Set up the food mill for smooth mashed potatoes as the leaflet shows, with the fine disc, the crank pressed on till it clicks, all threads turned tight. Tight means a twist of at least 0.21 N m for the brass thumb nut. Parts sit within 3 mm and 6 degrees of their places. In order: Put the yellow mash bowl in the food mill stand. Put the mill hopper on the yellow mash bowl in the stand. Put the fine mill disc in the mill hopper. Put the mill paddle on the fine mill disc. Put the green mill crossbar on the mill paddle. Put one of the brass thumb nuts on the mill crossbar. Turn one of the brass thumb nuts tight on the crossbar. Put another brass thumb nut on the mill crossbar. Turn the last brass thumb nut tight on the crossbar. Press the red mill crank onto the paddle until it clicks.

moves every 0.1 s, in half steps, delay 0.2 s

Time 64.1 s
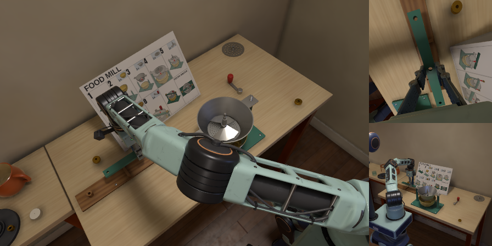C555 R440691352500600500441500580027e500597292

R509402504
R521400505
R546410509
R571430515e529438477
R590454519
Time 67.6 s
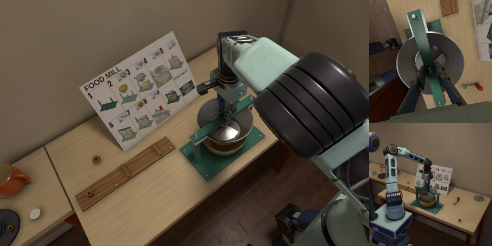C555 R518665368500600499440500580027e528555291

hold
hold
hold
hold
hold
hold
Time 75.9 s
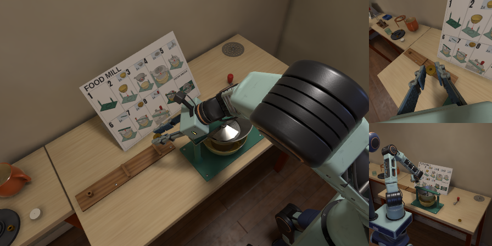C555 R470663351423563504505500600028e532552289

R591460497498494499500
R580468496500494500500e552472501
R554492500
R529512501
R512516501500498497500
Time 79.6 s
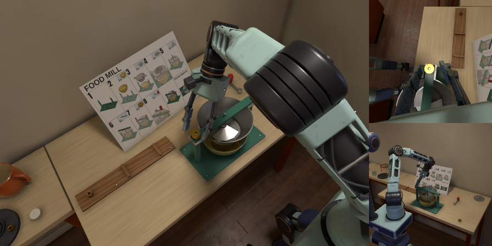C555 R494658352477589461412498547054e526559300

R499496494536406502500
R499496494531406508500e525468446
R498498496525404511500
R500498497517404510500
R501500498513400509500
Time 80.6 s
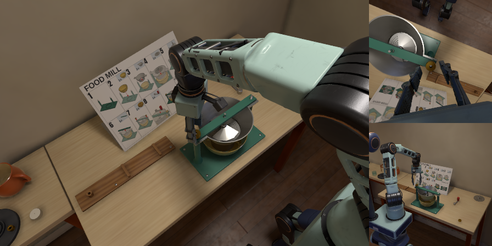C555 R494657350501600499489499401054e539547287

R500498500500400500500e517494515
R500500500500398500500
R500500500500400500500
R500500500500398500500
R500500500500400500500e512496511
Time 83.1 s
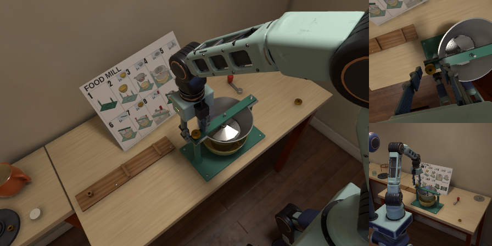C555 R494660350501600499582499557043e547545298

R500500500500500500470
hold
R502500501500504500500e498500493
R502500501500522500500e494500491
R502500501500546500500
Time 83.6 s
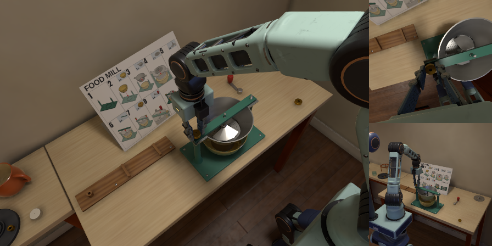C555 R494660350501600499583500556028e547545298

R502500501500576500500
R500500500500600500500
R500500500500610500500e483504480
R500500500500612500500
R500500500501610498500
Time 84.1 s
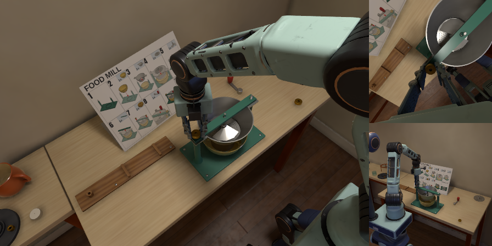C555 R494660350501600498599499485028e544545294

R500500500501610498500
R498500499501610498500e479508477
R497500500500610500500
R497500500500610500500
R497500500501610498500e475512477
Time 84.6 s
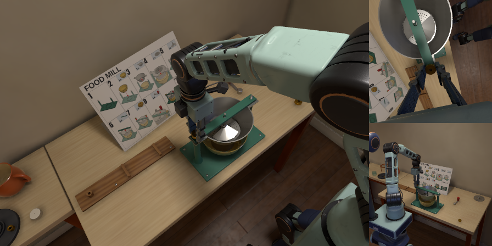C555 R494660350501600499537498407028e540547289

R497500500501610498500
R498500503500612500500e472518474
R498502503500612500500
R498502503501612498500
R498502503501612498500
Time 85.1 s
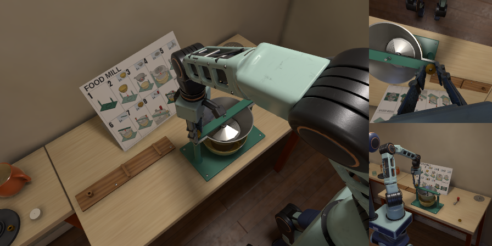C555 R494660350501600499439499421028e533550283

R498502503501610498500e469522472
R499502504501610498500
R500502503501610498500e465530470
R500502503501612498500
R500502503502610497500
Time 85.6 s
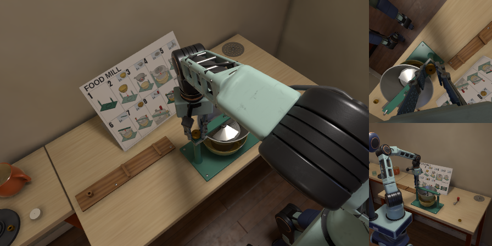C555 R494660350500600498401501513028e525556276

R500502503502610497500e464538471
R502502504502612497500
R503502502501610498500
R503502502500612497500e465544480
R503502502500612497500
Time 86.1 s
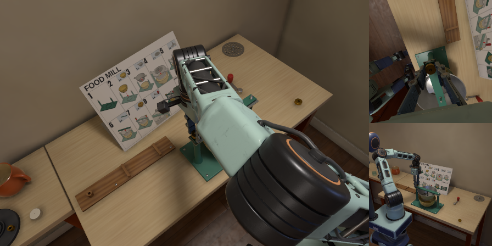C555 R494660350500600499460501592028e517565269

R503502500501612496500
R503502500500612497500e469546485
R503502500500610497500
R503502500500610497500
R503502500500606497500e479540492
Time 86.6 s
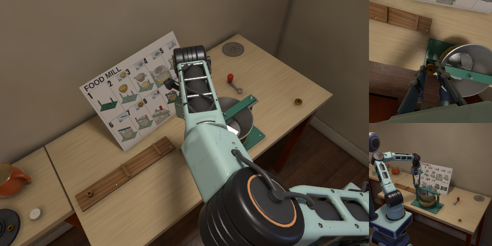C555 R494660350500600499560501580028e509577265

R503502500501590498500
R501502498501562498514
R501502498500534497500
hold
hold
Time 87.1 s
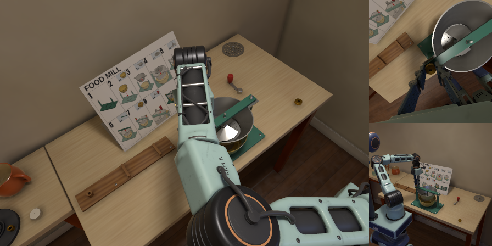C555 R494661350501600499597500523034e505584264

R500500500500496500500
R500500500500478500500e501498498
R500500500500454500500
R500500500500424500500
R500498500499404502500e518466506
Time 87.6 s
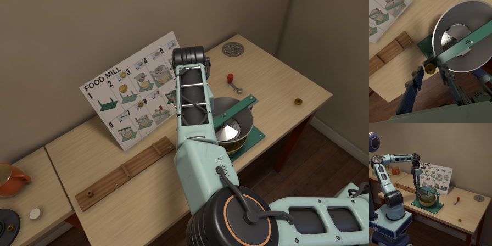C555 R494661350501600499592499539042e506583264

R500498500499396502500
R502500501499394502500
R500500500499392502500e525462511
R500500500502392501500
R500500500502392501500
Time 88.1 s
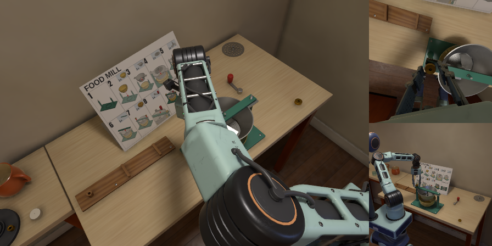C555 R494661350501600498521501598042e512572267

R500498500499392502500e527462517
R499498502499394502500
R500500500500394500500
R502500501500392500500e529466521
R500500500500394500500
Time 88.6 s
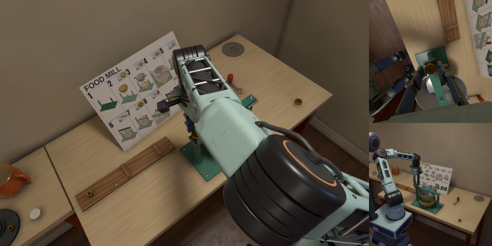C555 R494661350501600499428501570042e520562272

R499500502499394502500
R500500500499394502500e529472524
R500498500500392500500
R498500499500392500500
R500498500499394502500e528480526
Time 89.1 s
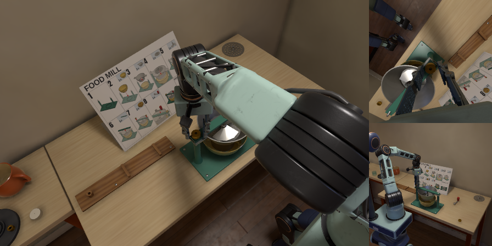C555 R494661350501600499403501477042e528554278

R502500501499394502500
R500500500500392500500
R500500500500392500500
R500498500500394500500e522488521
R500498500500392500500
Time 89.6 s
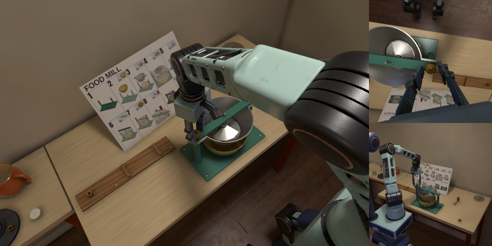C555 R494661350501600499468499405042e535549285

R500500500499392502500
R499500502499394502500e519490519
R500500500500396500500
R498500499500392500500
R502500501500394500500
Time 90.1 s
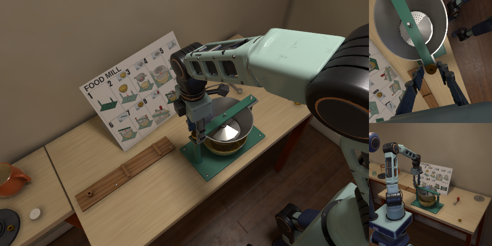C555 R494661350501600499563498422042e541546291

R502500501499394502500
R500500500499394502500e513496512
R500500500500394500500
R498500499500394500500
R499498502500402500500
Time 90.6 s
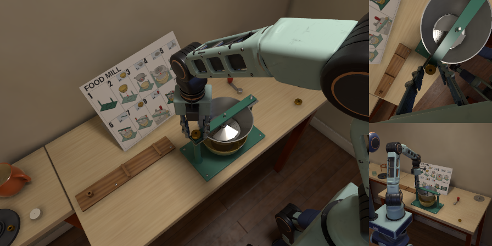C555 R494661350501600499599499512042e545545295

R502500501500440500500
R500500500499478502500
hold
hold
R500500500500500500460
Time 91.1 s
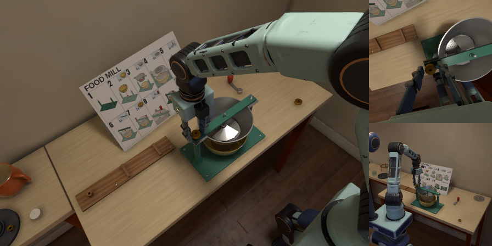C555 R494661350501600499583500556042e547545298

R500500500500500500460
R500500500500500500460
R500500500500502500464
hold
hold
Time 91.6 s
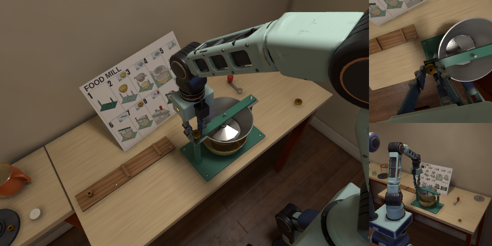C555 R494661350501600499583500556029e547545298

R502500501501504498500
R502500501501522498500
R502500501500546500500
R501500498500576500500e487502483
R501500498501600498500
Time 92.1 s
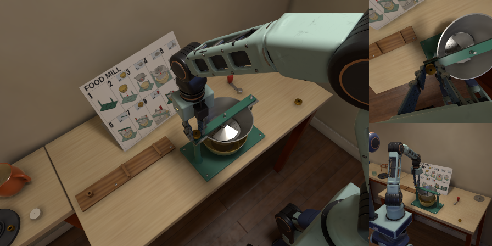C555 R494661350501600499591500541028e547545297

R500500500501610498500
R500500500501610498500
R500500500500612500500e480508480
R498500499498612499500
R498500499500610497500
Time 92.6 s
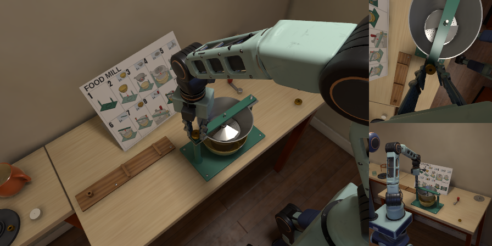C555 R494661350500600499584499446028e543546292

R497500500501608498500
R497500500500610500500e475510477
R497500500500612500500
R496502502500610500500
R496502502500610500500
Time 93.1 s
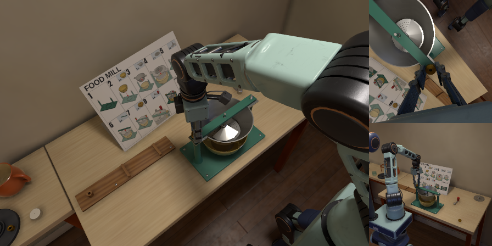C555 R494661350501600499496499400028e537548286

R496502502500612500500e470518473
R498502503500610500500
R498502503501610498500
R498502503501610498500e469526472
R499502504501610498500
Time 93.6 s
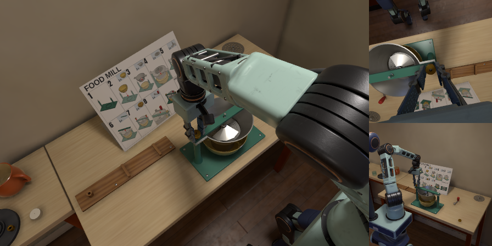C555 R494661349501600498412500453028e530552280

R499502504501610498500
R499502504501610498500e463534473
R502502504502612497500
R502502504501612496500
R502502504500612497500e462540477
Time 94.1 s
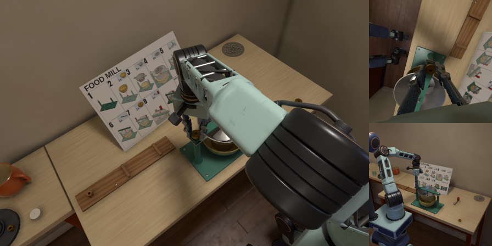C555 R494661349500600499415501552028e522560273

R503502502500610497500
R503502502501608496500
R503502502500610497500e469546482
R504502501500610497500
R504502501500612497500
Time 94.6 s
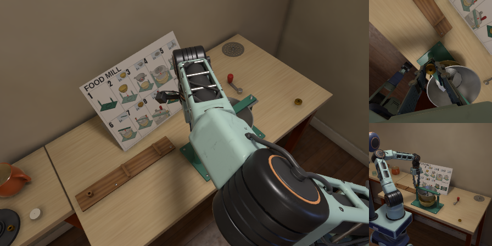C555 R493661350500600499502501600028e513570267

R504502501500612497500e472544487
R504502498500612497500
R504502498500608497500
R504502498500588497500e482536494
R502502497500564497514
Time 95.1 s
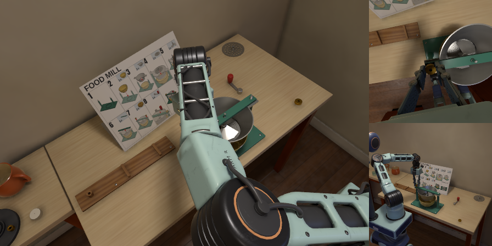C555 R494661350500600499587500550028e507581264

R502502497500534497500
hold
hold
R500500500500496500500
R500500500500478500500
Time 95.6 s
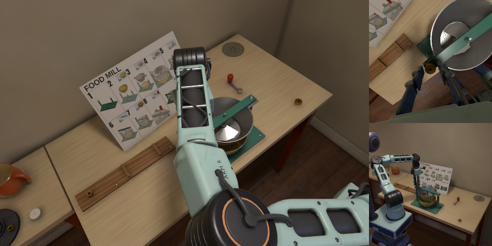C555 R494661350501600499598499522042e505585263

R500500500500454500500
R502500501500424500500e511476505
R500500500499404502500
R500500500500394500500
R500500500500394500500e522464511
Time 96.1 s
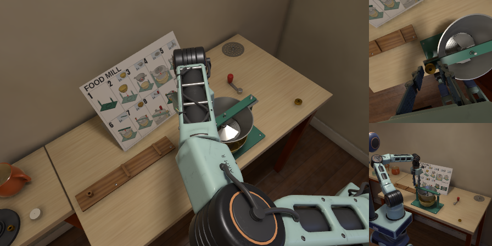C555 R494661350501600499573500568042e508579265

R500500500500394500500
R502500501499392502500e524464515
R502498501499394502500
R500500500500394500500
R498500499500394500500
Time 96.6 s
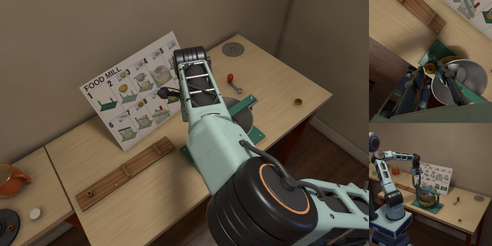C555 R494661350501600499481501598042e514569268

R500498500500392500500e527466520
R502498501499394502500
R500500500499394502500
R499500502500392500500e529470524
R499500502500392500500
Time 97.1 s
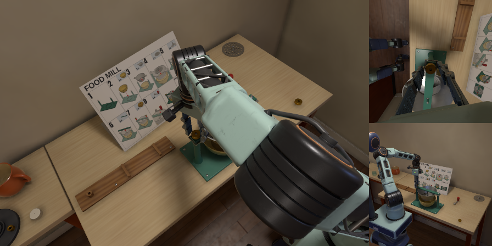C555 R494661350501600499407501537042e523559274

R500500500499394502500e528476523
R500498500499394502500
R500498500500394500500
R500500500500394500500
R500500500499394502500e525484523
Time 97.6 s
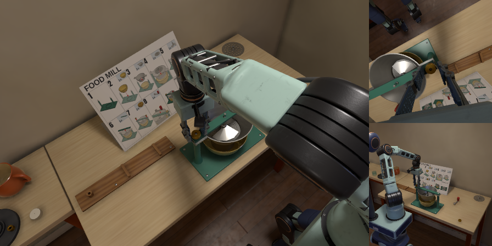C555 R494661350501600499420500441042e531552281

R500500500499392502500
R500500500500392500500
R500498500500392500500
R500498500499394502500e519490519
R499500502499394502500
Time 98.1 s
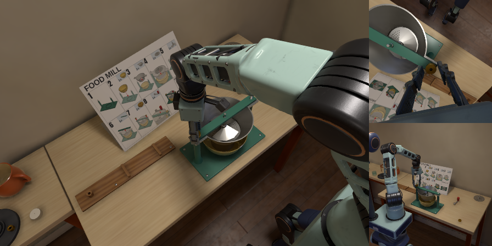C555 R494661350501600499507499400042e538548288

R500502500500392500500
R500500500500394500500
R500498500500394500500
R500500500499394502500e515494513
R500500500499394502500
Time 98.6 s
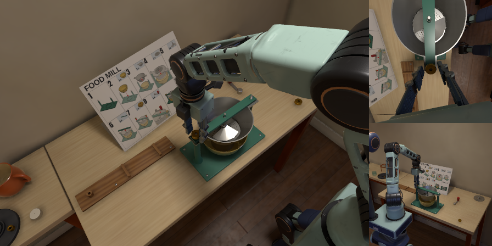C555 R494661350502600499588498452042e543546293

R500500500500394500500
R502500501500394500500
R500500500499402502500
R500500500499436502500
hold
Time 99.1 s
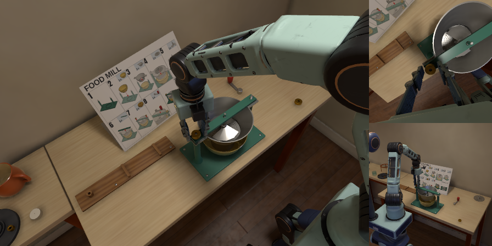C555 R494661350501600499589499546042e547545298

hold
hold
R500500500500500500460
R500500500500500500460
R500500500500500500461
hold
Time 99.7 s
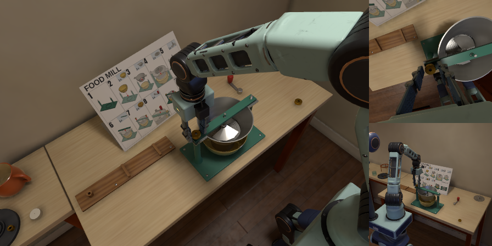C555 R494661350501600498583500556034e547545298

hold
hold
R502500501500512500500
R502500501501534498500e491502488
R502500501501562498500
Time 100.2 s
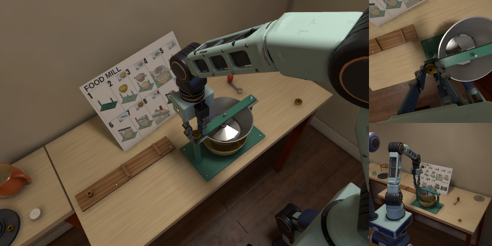C555 R494661350501600498584500555028e547545298

R500500500500590500500
R500500500501608498500
R500500500501612498500e481506479
R500500500501610498500
R500500500501608498500
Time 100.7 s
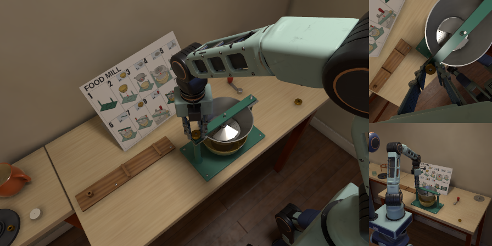C555 R494661350501600499599499483028e544545294

R500500500501610498500e478508479
R497500500500612500500
R497500500498612499500
R497500500498610499500e474512478
R497500500500610500500
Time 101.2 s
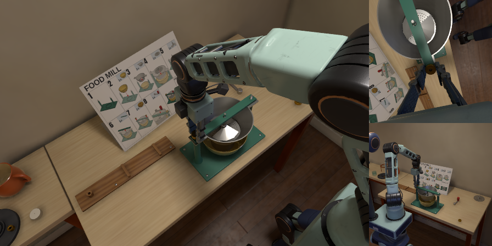C555 R494661350501600499536499407028e539547289

R497500500501610498500
R498500503501610498500e471518476
R498500503500610500500
R498500503500612500500e469522472
R498500503501610498500
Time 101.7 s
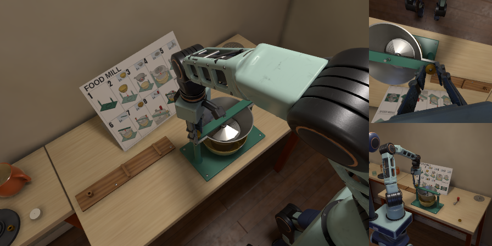C555 R494661350501600498438499421028e532551282

R498500503501610498500
R499500504501610498500e469528472
R500502503501610498500
R500502503502610497500
R500502503502610497500e463538473
